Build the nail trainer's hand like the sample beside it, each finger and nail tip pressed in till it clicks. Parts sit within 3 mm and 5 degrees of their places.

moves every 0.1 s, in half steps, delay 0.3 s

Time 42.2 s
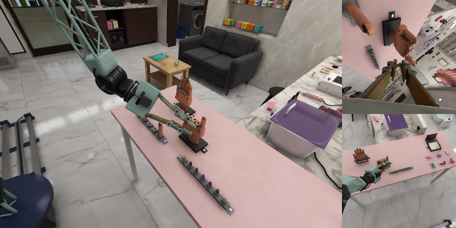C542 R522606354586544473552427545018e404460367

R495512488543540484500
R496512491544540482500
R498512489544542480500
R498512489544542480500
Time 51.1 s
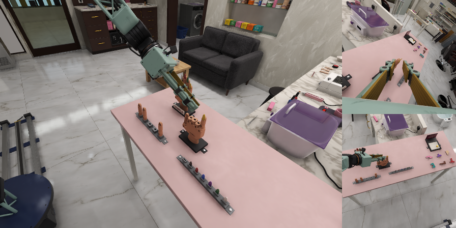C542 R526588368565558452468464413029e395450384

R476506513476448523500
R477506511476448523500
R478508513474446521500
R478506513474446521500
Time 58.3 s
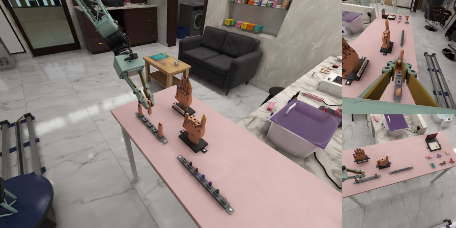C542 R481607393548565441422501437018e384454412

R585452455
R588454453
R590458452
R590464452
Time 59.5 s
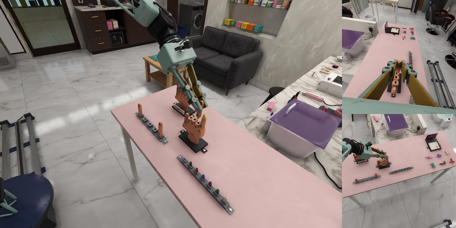C542 R532587366547565441422500438018e401463385

R500504502
hold
hold
hold
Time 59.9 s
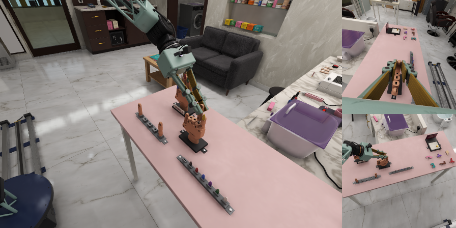C542 R533590365549564440422501437018e402466386

R500504500502500499500
R500506500503502497500
R500508500503500497500
R500510500
R500512498
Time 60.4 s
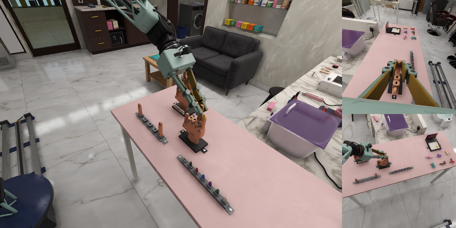C542 R533591366549564441422502437018e402466385

R500514500
R500518500
R500524500
R500528498
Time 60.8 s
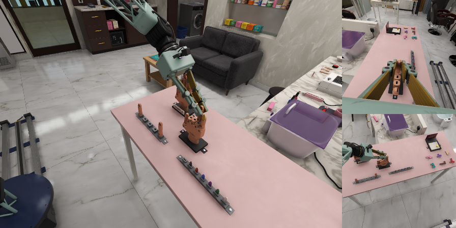C542 R533591366550564442422503437018e402466385

R502534499
R502538499
R504504501500500500500
R502504499502500500500
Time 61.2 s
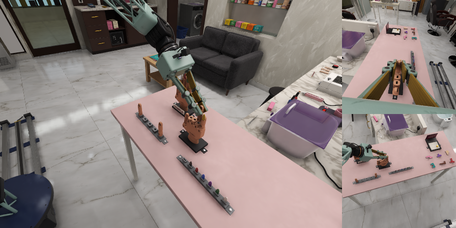C542 R533592366550563441422503437018e402466386

hold
hold
hold
hold
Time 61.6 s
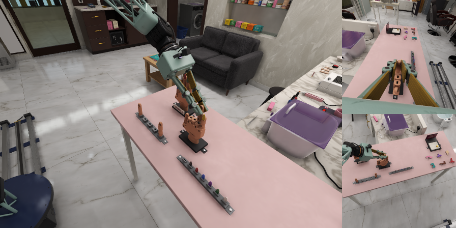C542 R533591366550564441422503438018e402466386

hold
R498506500501500502500
hold
R498508500500500502500
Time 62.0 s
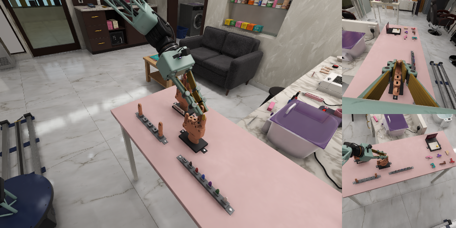C542 R533591366550564441422504437018e402466385

R500508502
R501506502
R502508500
R502508499
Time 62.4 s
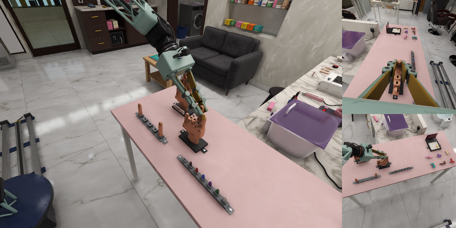C542 R533591366550564441422503437018e402466385

R501506496
hold
R499508498
R499508498
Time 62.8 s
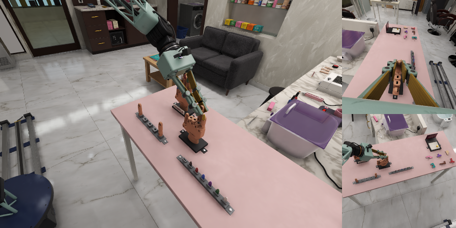C542 R533591366550564441422503437018e402466385

R496506499
R498506500
hold
R501508502
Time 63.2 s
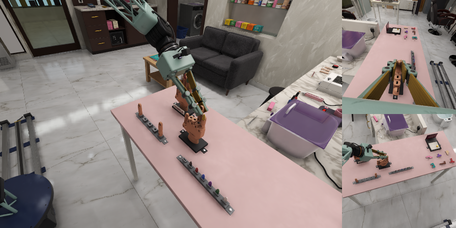C542 R533591366550564442422504437018e402466385

R503508503
R503506503
R503508503
R504508501
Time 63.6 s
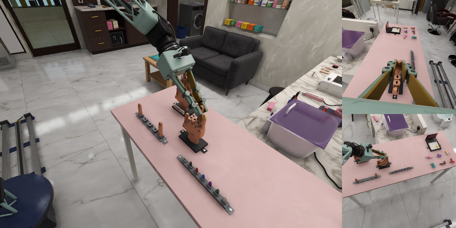C542 R533591366549564441422503437018e402466385

R504506499
R504508499
R505508497
R503506495
